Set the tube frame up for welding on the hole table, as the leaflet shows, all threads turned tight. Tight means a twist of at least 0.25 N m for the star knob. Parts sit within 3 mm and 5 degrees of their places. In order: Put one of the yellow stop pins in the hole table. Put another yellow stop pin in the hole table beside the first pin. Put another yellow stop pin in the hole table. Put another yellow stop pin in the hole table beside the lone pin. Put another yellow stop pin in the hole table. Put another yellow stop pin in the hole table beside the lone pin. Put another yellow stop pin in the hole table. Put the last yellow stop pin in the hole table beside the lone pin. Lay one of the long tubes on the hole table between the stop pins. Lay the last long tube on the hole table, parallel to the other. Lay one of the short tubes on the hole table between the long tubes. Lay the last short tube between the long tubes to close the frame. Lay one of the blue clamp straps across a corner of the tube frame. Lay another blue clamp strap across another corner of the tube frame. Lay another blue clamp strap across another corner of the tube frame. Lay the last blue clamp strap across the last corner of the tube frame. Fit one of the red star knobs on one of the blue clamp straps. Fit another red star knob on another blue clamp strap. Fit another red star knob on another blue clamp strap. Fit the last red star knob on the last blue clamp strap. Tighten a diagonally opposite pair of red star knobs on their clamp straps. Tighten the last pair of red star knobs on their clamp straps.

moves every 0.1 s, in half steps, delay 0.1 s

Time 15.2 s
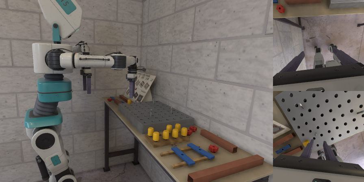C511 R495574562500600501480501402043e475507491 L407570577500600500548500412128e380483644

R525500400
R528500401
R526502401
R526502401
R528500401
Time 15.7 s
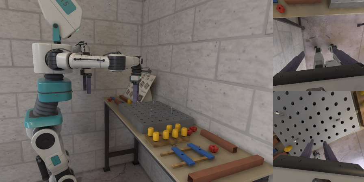C511 R502574534500600501480501402043e476508465 L407570577500600500548500412128e380483644

R528500401
R525500400
R526500401
R526500401
R526500401
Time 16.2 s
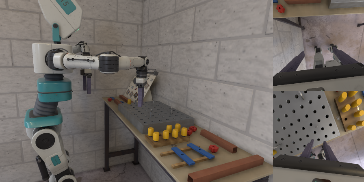C511 R510574506500600501480500402043e470509444 L407570577500600500548500412128e380483644

R528500401
R528500401e470494450
R526500401499500498500e469494456
R526502401e472498461
R527508403e474502469
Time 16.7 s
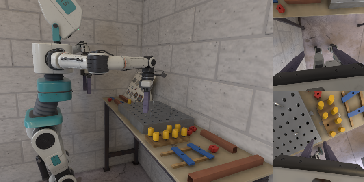C511 R517574478500600501480501402043e461508429 L407570577500600500548500412128e380483644

R524528414e480506477
R519546430e487508484
R512552459
R505546484
R500528496
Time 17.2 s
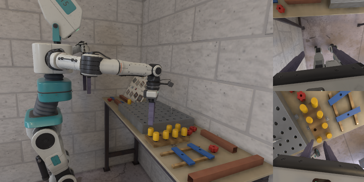C511 R522584460500600500480500402043e456510423 L407570577500600500548500412128e380483644

R500508500
hold
hold
hold
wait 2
R500520500
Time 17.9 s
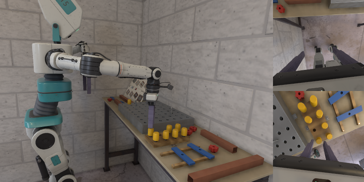C511 R522586460501600500480500402043e456510423 L407570577500600500548500412128e380483644

R499542498
R499548498499500503500
R499540498
R500524500
hold
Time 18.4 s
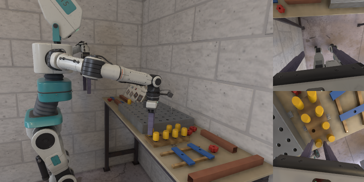C511 R522596459499600500480499402043e458513425 L407570577500600500548500412128e380483644

hold
R500500500500500500460
R500500500500500500460
R500500500500500500460
hold
R500500500500500500471
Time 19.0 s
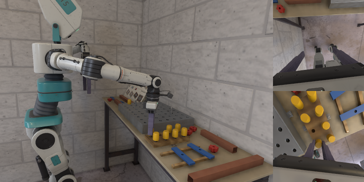C511 R522597459499600500480500402029e458513425 L407570577500600500548500412128e380483644

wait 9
R500474500
R499446503
R495426516
R488424536
R476450564500500500500
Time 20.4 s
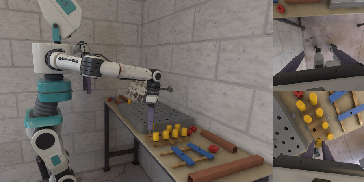C511 R521587461500600500480500402029e457511424 L407570577500600500548500412128e380483644

R467482589
R463498600e523494526
R463500600
R463498598
R463498598
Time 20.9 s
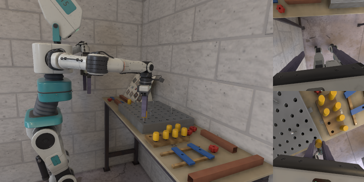C511 R513581484500600499480499402029e462509429 L407570577500600500548500412128e380483644

R463498598
R463498598
R463498600502500499500
R463498600
R463500598e527496570
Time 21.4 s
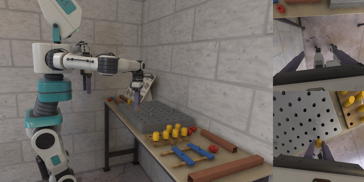C511 R503581509500600499480499402029e470510444 L407570577500600500548500412128e380483644

R464500597
R464498597
R463498600
R463498600
R464498597
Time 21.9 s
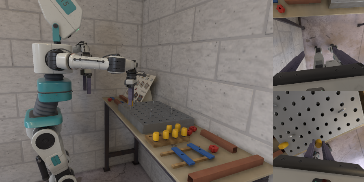C511 R492581539500600500480500402029e476510466 L407570577500600500548500412128e380483644

R465498594
R467500589
R474506569
R483512544
R493508520
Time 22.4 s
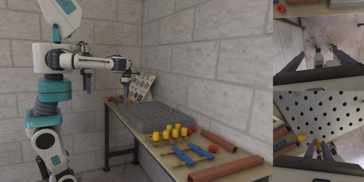C511 R483581564500600500480500402029e476512489 L407570577500600500548500412128e380483644

hold
hold
hold
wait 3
R500500500
R502502499
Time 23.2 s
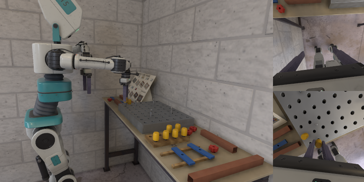C511 R482583566500600500480500402029e475512491 L407570577500600500548500412128e380483644

R500504500
R499508498
R500508500
R500508500
R500508500
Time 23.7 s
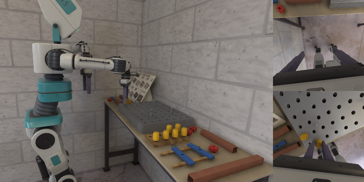C511 R482584566500600500480500402029e475513491 L407570577500600500548500412128e380483644

R500510500
R500510500
R500508500
R500508500
R500508500
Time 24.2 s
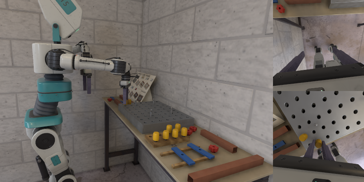C511 R482588566500600500480500402029e475515491 L407570577500600500548500412128e380483644

R500508500
R500508500
R500510500
R500510500
R500506500
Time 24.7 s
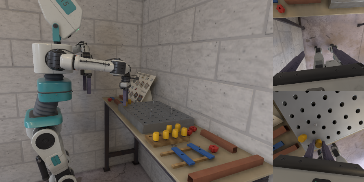C511 R482591566500600500480500402029e475516492 L407570577500600500548500412128e380483644

hold
hold
R500500500
hold
hold
hold
R500498500
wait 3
R500500500500500500514
hold
hold
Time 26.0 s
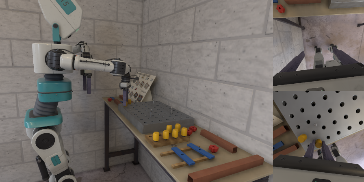C511 R482590566500600500480500402029e475516492 L407570577500600500548500412128e380483644

hold
R500494500
R500476500
R500452496
R505430484
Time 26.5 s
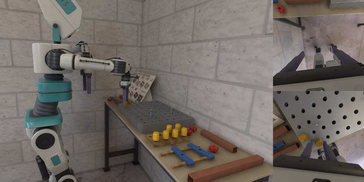C511 R482587566500600500480500402043e475515492 L407570577500600500548500412128e380483644

R512426468
R524454439
R533486414
R536500403
R536500403
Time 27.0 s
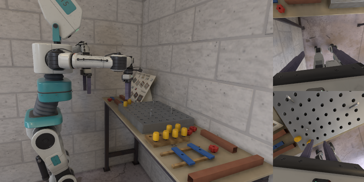C511 R488574550500600501480501402043e477509478 L407570577500600500548500412128e380483644

R537500405
R537500405
R537500402
R537500402
R537502405
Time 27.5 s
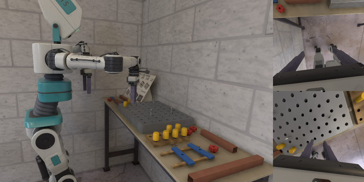C511 R497574526500600501480501402043e474509454 L407570577500600500548500412128e380483644

R537502405
R537500405
R536500403
R536500403e473492451
R537500405
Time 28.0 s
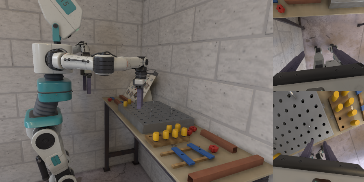C511 R508575496500600501480501402043e466509436 L407570577500600500548500412128e380483644

R538500406
R537500405
R537500405
R537500405
R537502405
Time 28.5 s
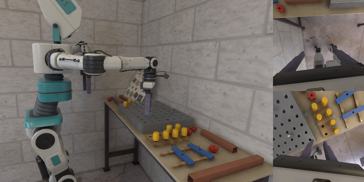C511 R519574469500600501480501402043e459509426 L407570577500600500548500412128e380483644

R535508406
R532528416
R527546433
R516552462
R507546487
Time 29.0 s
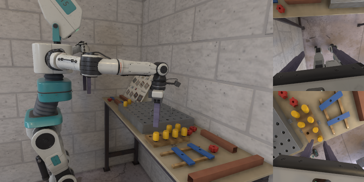C511 R527582447499600501480501402043e456510423 L407570577500600500548500412128e380483644

R502526499
hold
hold
hold
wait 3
R499520498
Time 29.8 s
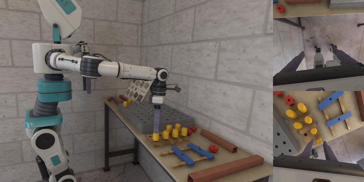C511 R528586447500600500480500402043e457511423 L407570577500600500548500412128e380483644

R496542497
R497548499
R500540500
R500524500
hold
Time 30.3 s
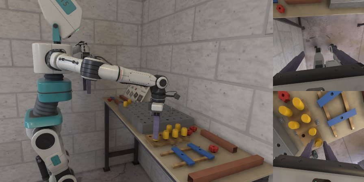C511 R527596446500600500480500402043e457514424 L407570577500600500548500412128e380483644

hold
R500498500499500498460
R500500500499500498460
R500500500500500500460
hold
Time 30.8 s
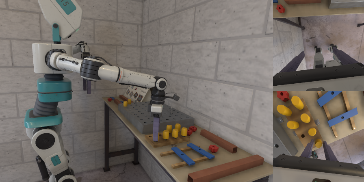C511 R527597446501600500480500402043e457514424 L407570577500600500548500412128e380483644

R500500500500500500471
hold
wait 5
R501474502
R501446502e500482496
R496426514e500476496
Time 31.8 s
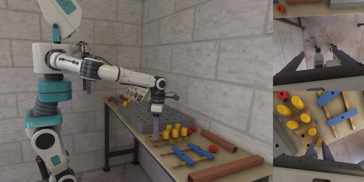C511 R527596446500600500480500402029e457513424 L407570577500600500548500412128e380483644

R488422532
R479450562
R473482588
R470498599
R467500598501500502500
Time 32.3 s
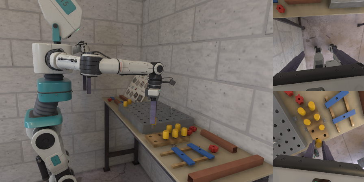C511 R524580456501600500480500402029e457510423 L407570577500600500548500412128e380483644

R467498598
R469498597
R470498596e526498536
R471500589e529496541
R477506567
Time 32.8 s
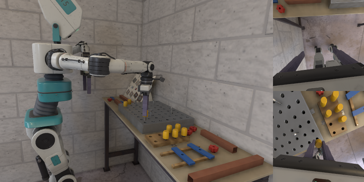C511 R514580486500600499480500402029e463510432 L407570577500600500548500412128e380483644

R485512543
R493508520
hold
R500500500
hold
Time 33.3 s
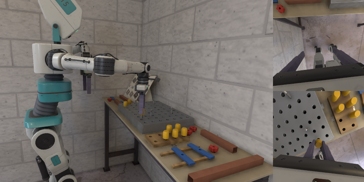C511 R511582497500600500480500402029e466511437 L407570577500600500548500412128e380483644

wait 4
R500500500
R501504502
R500508500
R500508500
R500508500
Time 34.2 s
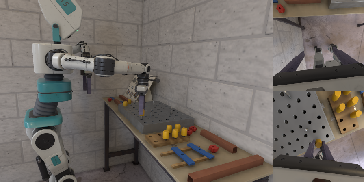C511 R511584497500600500480500402029e466511437 L407570577500600500548500412128e380483644

R500508500
R500508500
R500510500
R500510500
R500508500
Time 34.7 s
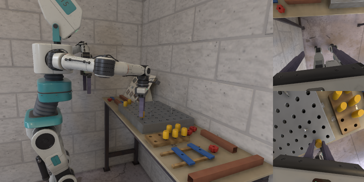C511 R511587497500600500480500402029e467512437 L407570577500600500548500412128e380483644

R500508500
R500508500
R500508500
R500508500
R498508501
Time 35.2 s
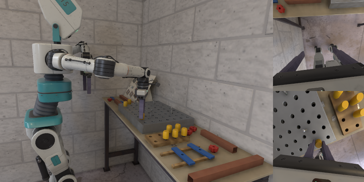C511 R511590497500600500480500402029e467513437 L407570577500600500548500412128e380483644

R498506501
hold
hold
R500502500501500502514
hold
hold
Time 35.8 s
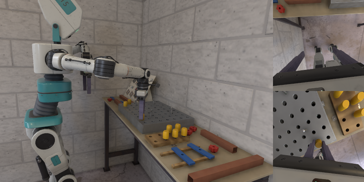C511 R511590497500600500480500402029e467513437 L407570577500600500548500412128e380483644

hold
hold
hold
R500488500
R500466500
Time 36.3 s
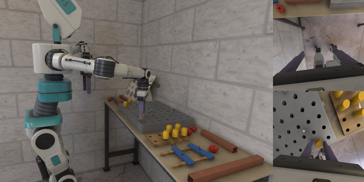C511 R511591497500600500480500402043e467513437 L407570577500600500548500412128e380483644

R503440496
R507422487
R521434468
R539466442
R552490424
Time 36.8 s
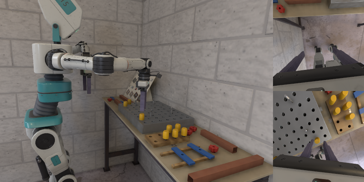C511 R513575494500600500480500402043e466509435 L407570577500600500548500412128e380483644

R554498416
R553500418
R553500418e501494497
R553502418e505494504
R553504418e511498512
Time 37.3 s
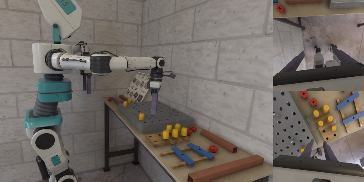C511 R528574472499600501480501402043e464508433 L407570577500600500548500412128e380483644

R551518426e512504518
R544538439
R529550457
R514550479
R506536494
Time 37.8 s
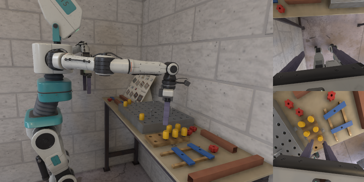C511 R540581453499600501480501402043e467510438 L407570577500600500548500412128e380483644

R503516501
hold
hold
hold
hold
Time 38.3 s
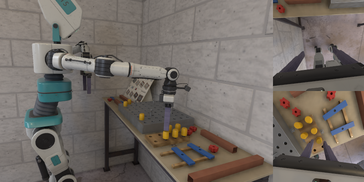C511 R540586452500600500480500402043e467512438 L407570577500600500548500412128e380483644

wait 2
R499522498
R498542496
R498550496
R502544499
R500524500
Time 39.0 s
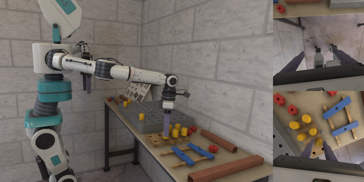C511 R540595452499600500480500402043e467515439 L407570577500600500548500412128e380483644

R500506500
hold
R500500500500500500460
R500500500500500500460
R500500500500500500460
hold
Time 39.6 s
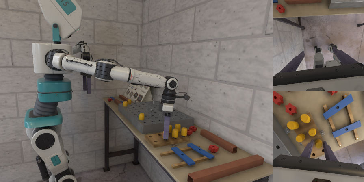C511 R540597452500600500480500402043e467516440 L407570577500600500548500412128e380483644

R500500500500500500461
hold
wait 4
R500476500
R499448503
R494426515
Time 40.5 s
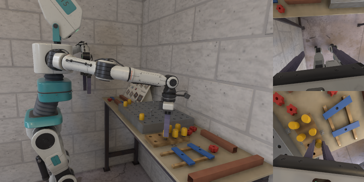C511 R540593452500600500480500402029e467516439 L407570577500600500548500412128e380483644

R489422529
R482448558
R473480583
R469496597
R469498597
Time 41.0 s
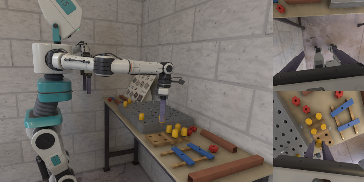C511 R535580467500600500480500402029e466510437 L407570577500600500548500412128e380483644

R467500593
R470500587500500500500e512494523
R479506566
R486512542
R492510518
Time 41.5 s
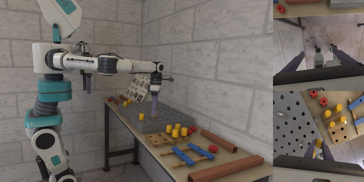C511 R528581489500600499480499402029e469510442 L407570577500600500548500412128e380483644

hold
hold
hold
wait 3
R500500500
R503502501
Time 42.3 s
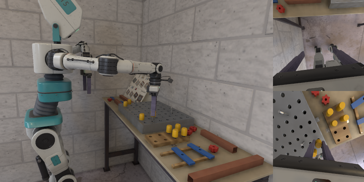C511 R527582490500600500480500402029e470511443 L407570577500600500548500412128e380483644

R503504501
R500506500
R500508500
R500508500
R500508500
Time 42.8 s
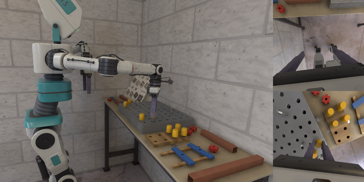C511 R528584491500600500480500402029e470511443 L407570577500600500548500412128e380483644

R499508498
R500510500
R500510500
R500510500
R500508500
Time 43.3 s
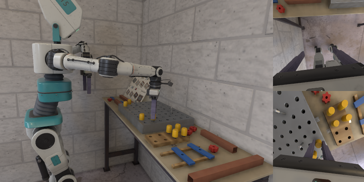C511 R528587490500600500480500402029e470513443 L407570577500600500548500412128e380483644

R500508500
R500508500
R500508500
R500508500
R500506500
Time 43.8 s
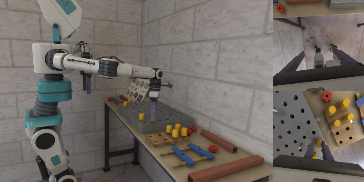C511 R528590490500600500480500402029e470514444 L407570577500600500548500412128e380483644

hold
hold
R500504500500500500514
hold
hold
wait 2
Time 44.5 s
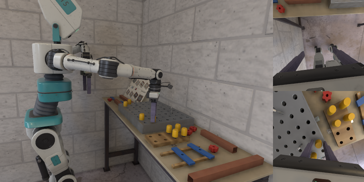C511 R528591490500600500480500402043e470514444 L407570577500600500548500412128e380483644

hold
R500488500
R500468500
R497444499
R491426496
R469434490
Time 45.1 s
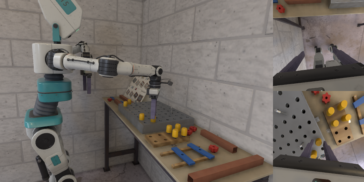C511 R527584490500600500480500402043e470512443 L407570577500600500548500412128e380483644

R438462479
R423486472
R420500471
R435516476
R461530487
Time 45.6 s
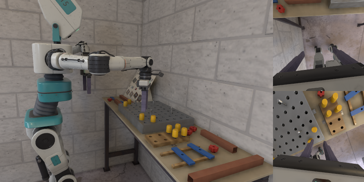C511 R512574485501600500480500402043e461509429 L407570577500600500548500412128e380483644

R484528495
R495514498
hold
hold
B500500499
